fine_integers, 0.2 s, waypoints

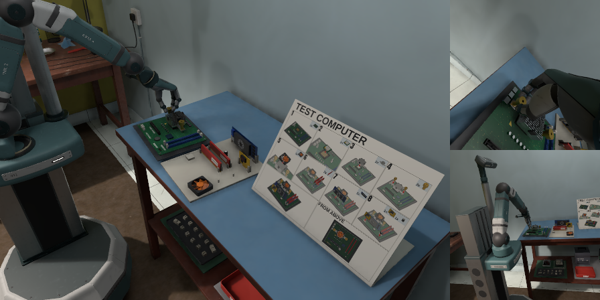R 138 537 67, 10 0 -99, 3 100 0, 12, tips 14 33 124, 22 62 125, 4 59 124. Base. Camera 1206 -12 735, -64 49 -59, 61 79 0
13792,53700,6666,380,30381,-37,1216,1418,3334,12413,2205,6244,12546,425,5855,12424,0,0,0

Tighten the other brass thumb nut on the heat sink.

13828,53734,6751,1740,30965,-57,0,1817,5531,11615,2004,4843,12042,456,5343,12207,-2,0,1
